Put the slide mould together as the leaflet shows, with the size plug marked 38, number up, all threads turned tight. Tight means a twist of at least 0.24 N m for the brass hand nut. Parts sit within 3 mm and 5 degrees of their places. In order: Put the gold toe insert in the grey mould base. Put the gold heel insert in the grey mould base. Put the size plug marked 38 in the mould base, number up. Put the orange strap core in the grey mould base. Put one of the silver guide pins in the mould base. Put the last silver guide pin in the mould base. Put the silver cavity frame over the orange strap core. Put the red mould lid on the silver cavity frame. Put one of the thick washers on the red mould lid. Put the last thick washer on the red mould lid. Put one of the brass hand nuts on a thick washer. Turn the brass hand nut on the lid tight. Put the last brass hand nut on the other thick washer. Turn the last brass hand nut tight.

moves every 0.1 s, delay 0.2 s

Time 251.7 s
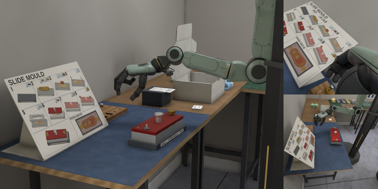C513 R482599678458591505410459486044t519524649i531588649m508588650r486549580e618569660

R465506516502491487500
R468508515501491487500
R471511514500492487500
R475512513499494489500
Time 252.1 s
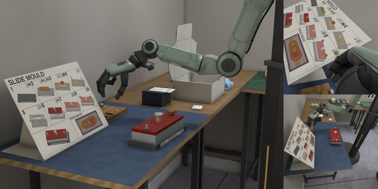C513 R464602686476597503408478467044t519524649i531588649m508588650r486549580e585562672

R480512510499495491500
R483513508499496493500
R483514508499496493500
R485517507500496494500
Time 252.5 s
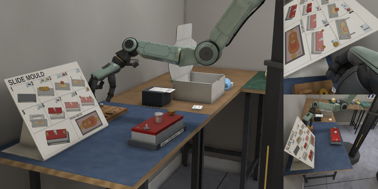C513 R455608691491600500409492459044t519524649i531588649m508588650r486549580e566552679

R489520505500497496500
R494517503500498497500
R498507501
hold
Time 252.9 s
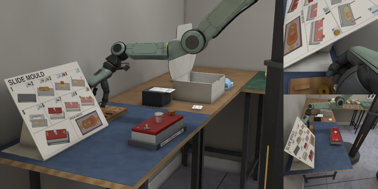C513 R450616693499600499411499455044t519524649i531588649m508588650r486549580e554541683

hold
R500500500
R500506501499501501500
R501511501
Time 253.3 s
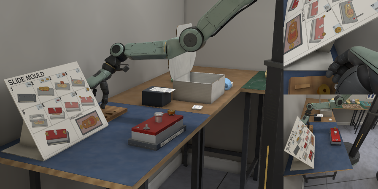C513 R450616693499600500411499455044t519524649i531588649m508588650r486549580e554541683

R501512501
R500509500
R500505500
hold
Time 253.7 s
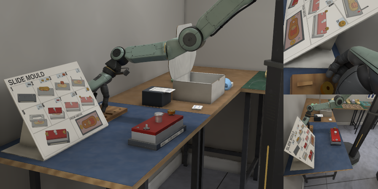C513 R450621694498600499411498455044t519524649i531588649m508588650r486549580e554541684

hold
Rt500502500m500498500
Rt500506500i500496501m500495500
R500501500m500495500
Rt500505500i500495500m500495500
Rt500505500i500494500m500495500
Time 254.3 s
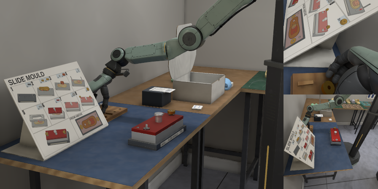C513 R450622694498600499411498455039t519527649i531586650m508584650r486549580e553540684

Rt500505500i500494500m500495500
Rt500506500i500494500m500495500
Rt500506500i499494500m500495500
Rt500506500i499494500m500495500
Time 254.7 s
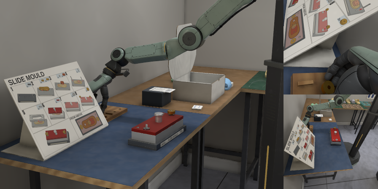C513 R450622694498600499411498455028t520531649i531579650m508578650r486549580e553540684

Rt500503499i500498499m500499499
Rt500509497i499496498m500497498r500500498
Rt501515496i499494498m500495498r500500496
Rt502518495i499492498m500493497
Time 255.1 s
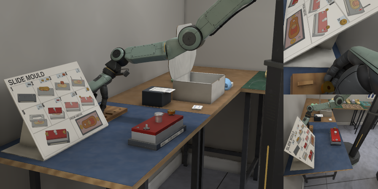C513 R450622694498600499411498455024t519532650i531576650m508575650r486549580e553540684

Rr500500496
Rr500500497
Rr500500497
Rt501516496r500501497
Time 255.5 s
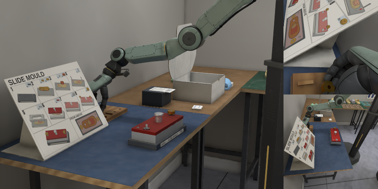C513 R450622694498600499411498455022t520534649i531576650m508575650r487549575e553540684

hold
Rr500501497
hold
Rr500501497
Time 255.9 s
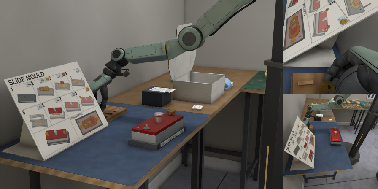C513 R450622694498600499411498455022t519534649i531576650m508575650r486550571e553540684

hold
hold
hold
R500499500
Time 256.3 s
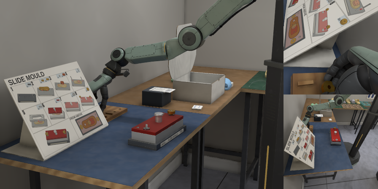C513 R450622694498600499411498455022t519534649i531576650m508575650r486551568e553540684

R502489499
R505478498
R512475494
R518478491
R521480490
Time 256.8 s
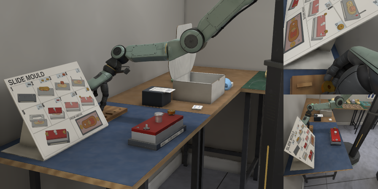C513 R451616693498600499411497455022t519535649i531576650m508575650r486551568e559546682

R522479488
R526479482
R530479477
R533480471
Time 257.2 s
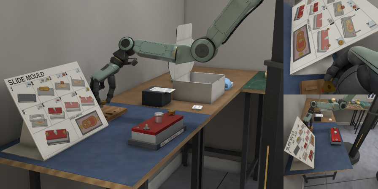C513 R461606688497600499410497456022t519535649i531576650m508575650r486551568e570555677

R535482465
R535486461
R534490458
R532495456
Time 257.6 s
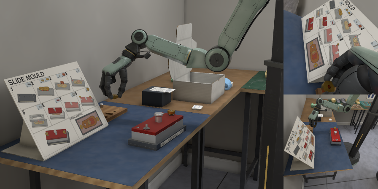C513 R476598675497600499410497456022t519535649i531576650m508575650r486551568e585563669

R531498454
R530500454t502516496i498491498r500501499
R528501453
R526502452
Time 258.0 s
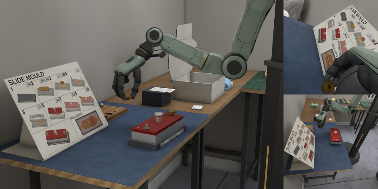C513 R490596655497600499410497456022t519535649i531576650m508575650r486551568e599567662

R525503452
R522504451
R518506449
R510509449
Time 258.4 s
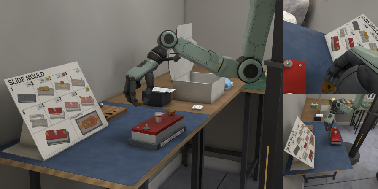C513 R502597634498600499410498456022t520534649i531576651m508575649r486552567e610569658

R503512452
R499514465
R499515479
R500509491
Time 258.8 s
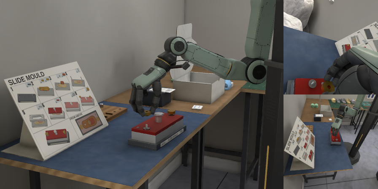C513 R506601613498600500410498455022t520535649i531576651m508575649r486552567e611569656

R500502498
hold
hold
R500502501
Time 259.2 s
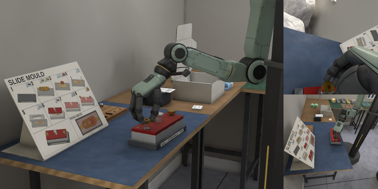C513 R506604609498600499411498455022t520535649i531576651m508575649r486552567e611569656

R500504502
R500505502
R500505501
R500506500
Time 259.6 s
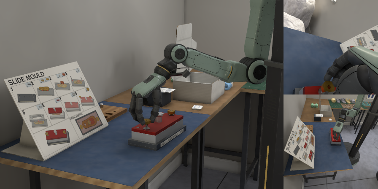C513 R506606610498600499411498455022t520534649i531576651m508575649r486552567e611569656

R500507500
hold
hold
R500501500500508500500
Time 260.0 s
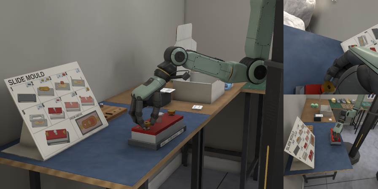C513 R506608610498600499411498455022t520534649i531576650m508574649r486552567e612569656

R500501500500516500500
R500500500500519500500
R500500500500518500500
R500501500501511500500
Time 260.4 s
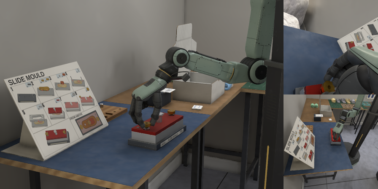C513 R506608610498600499405498470022t520534649i531576651m508574649r486552567e613569656

hold
hold
R500501500500500500500t501512497i499493498m500496499
Rt500504499i500498499m500499499
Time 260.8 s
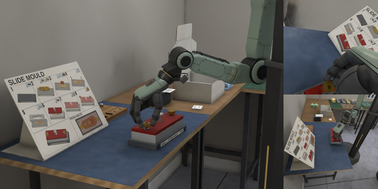C513 R506608610497600500402497483022t519534649i531576650m508575649r486552567e613569656

Rt500499500i500501500m500501500
hold
Rt500499500i499501500m500501500
R500500500m500501500
Rt500497500i500503500m500503500
Rt500494500i500508500m500508500r500499504
Rt500491500i500511499m500510500r500497507
Rt500494499i500508499r500497508
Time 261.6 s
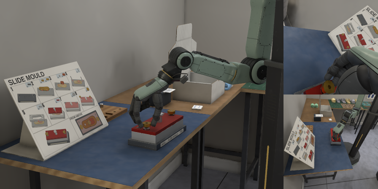C513 R506608610498600500402498483032t519529649i531581651m508580649r486551568e613569656

Rt500498500i500503500r500498507
Rr500500505
hold
Rr500500502
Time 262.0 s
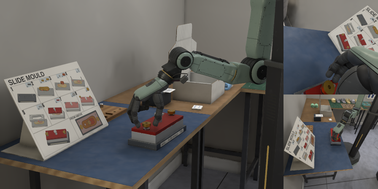C513 R506608610498600500402498483045t519524649i531589650m508587649r487548577e613569656

R500500500500499500500
R499500500500495501500
R498500499500491502500
R497500498499487502500
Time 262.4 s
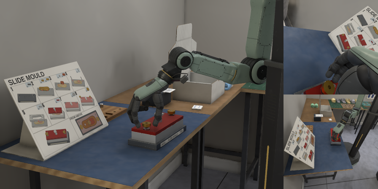C513 R506608610497600500402497479044t519524649i531588650m508587649r487548579e613569656

R497499499499485502500
R497499499499486502500
R498500497499489502500
R496500489
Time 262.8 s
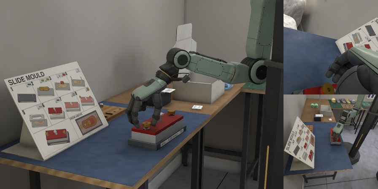C513 R505608609494600498409494460044t519524649i531588650m508587649r487548579e613569656

R494500481
R487500481500500500500t501504499
R480499486t502508499
R476500498t499511499
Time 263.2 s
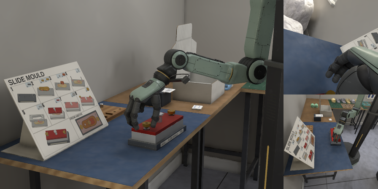C513 R502608603494600497411493455052t521517649i531588650m508587649r487548579e608569655

R478500510t496510499
R488500520t494505499
R501501524t494500500
R513501520t497497500
